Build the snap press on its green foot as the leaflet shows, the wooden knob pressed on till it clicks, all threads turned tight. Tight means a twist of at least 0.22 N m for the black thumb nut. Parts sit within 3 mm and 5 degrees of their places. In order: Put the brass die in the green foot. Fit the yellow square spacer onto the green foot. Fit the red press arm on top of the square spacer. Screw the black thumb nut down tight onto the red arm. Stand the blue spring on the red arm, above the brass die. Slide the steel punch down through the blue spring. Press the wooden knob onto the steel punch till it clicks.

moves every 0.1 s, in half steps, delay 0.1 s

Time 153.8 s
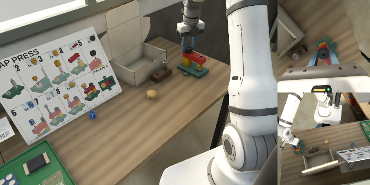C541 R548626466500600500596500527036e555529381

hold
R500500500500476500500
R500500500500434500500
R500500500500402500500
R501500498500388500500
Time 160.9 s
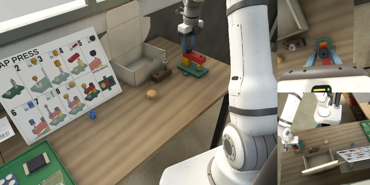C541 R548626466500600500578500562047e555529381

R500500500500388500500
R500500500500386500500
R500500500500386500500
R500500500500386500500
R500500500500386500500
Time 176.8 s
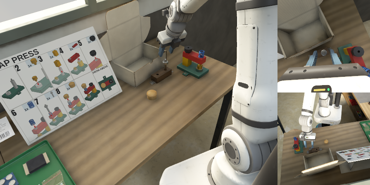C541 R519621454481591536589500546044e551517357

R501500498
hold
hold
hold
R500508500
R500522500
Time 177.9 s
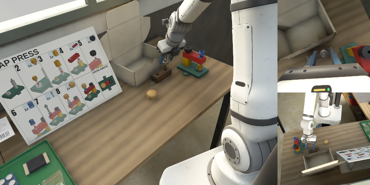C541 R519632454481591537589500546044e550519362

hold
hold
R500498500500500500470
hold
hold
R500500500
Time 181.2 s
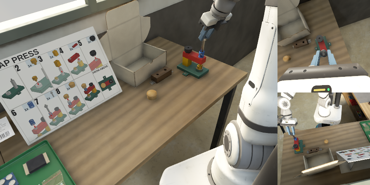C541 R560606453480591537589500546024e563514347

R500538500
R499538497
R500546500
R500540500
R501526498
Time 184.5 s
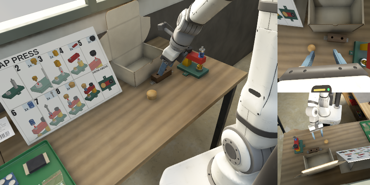C541 R512625422468592523556499583063e554513341

R445550463497482501500
R464538475499488502500
R478526486500492500500
R490512494
hold
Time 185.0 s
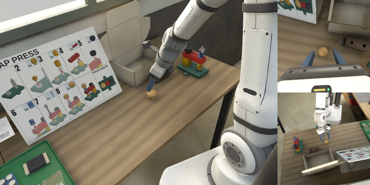C541 R502635415466592518546500589063e550514345

hold
hold
hold
R500510500
R500524500
R498544499
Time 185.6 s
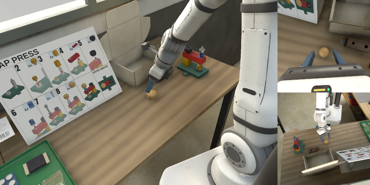C541 R501636415466592518546500589063e549514346

R498556499
R499550497
R500536500
R500518500
R500506500
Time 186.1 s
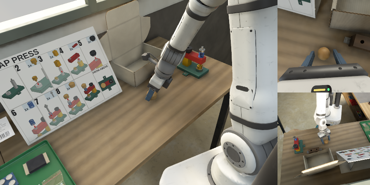C541 R501648414466592517546500589063e545517356

hold
R501498498500500500467
hold
hold
hold
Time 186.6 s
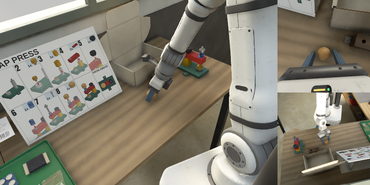C541 R501648414466592517546500589055e545517356

hold
hold
hold
hold
R500490500
R502478501
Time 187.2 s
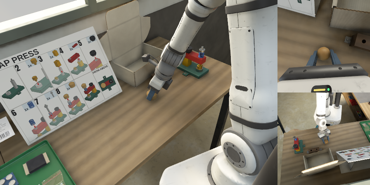C541 R501647414466592517546500589042e545517355

R505456503500506500500
R510438506500512500500
R524420518500520500500
R539410528500524500500
R558410539500528500500
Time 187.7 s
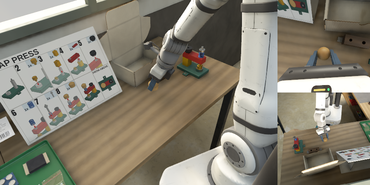C541 R504634417468592521554500584042e550514346

R568418546500532500500
R576430551500534500500
R582436554500534500500
R585444557500532500500
R588450559501532498500
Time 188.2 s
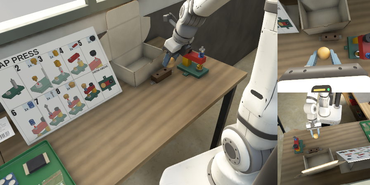C541 R523615429474592528575501566042e557512335

R592458561499532497500
R590464560498530499500
R583474556500524500500
R572482546501520498500
R552490533501514498500
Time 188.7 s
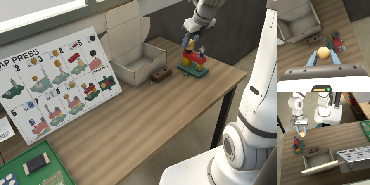C541 R544605443482592533589501546042e559512338

R534494522501510498500
R516498512
R505500503
hold
hold
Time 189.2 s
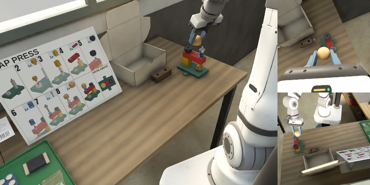C541 R551605447485592535591500540042e560513341

hold
hold
R507502504
R517506511
R533514523
R541520529
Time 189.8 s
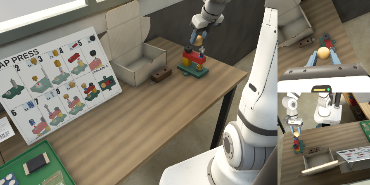C541 R553605448485593535591500541042e560513342

R538528526
R528532520
R513530509
R505526503
R501522498
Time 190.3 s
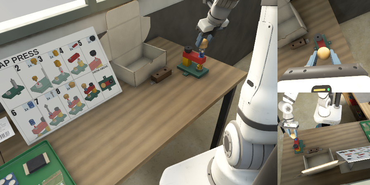C541 R560612453485592535591500541042e562515350

R500518500
R500510500
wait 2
R500508500
R500512500
R500516500
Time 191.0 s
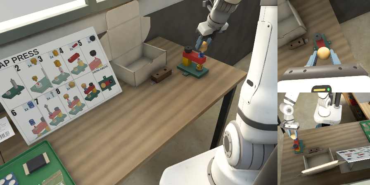C541 R560615453485592536591500541042e562515352

R500520500
R500520500
hold
R500512500
R498506499
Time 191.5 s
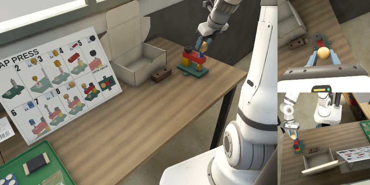C541 R560615453484592536591500541042e562515352

R498504499
hold
hold
R500498500
R500490500
R500484500
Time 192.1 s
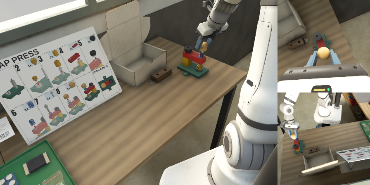C541 R560615453485592535591500541042e562515352

R500480500
hold
R500494500
hold
hold
R498504499
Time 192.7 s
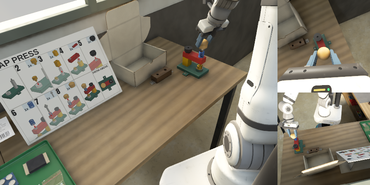C541 R560612453485592535591500541042e562515350

R500510500
R500514500
R500514500499500502514
R500508500
hold
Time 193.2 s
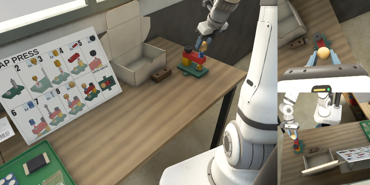C541 R560615453484593534591501541044e562515352

R501500498
hold
R500490500
R500478500500500500540
R500460500501500498540
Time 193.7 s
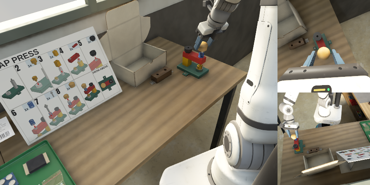C541 R560613453484593534591501541064e562515351

R500444496500500500540
R499426487500500500537
R500414474
R499422464
R500438460
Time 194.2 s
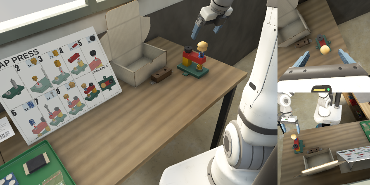C541 R560596449484592535591500541109e561512340

R499462464
R500480474
R501492487
hold
hold
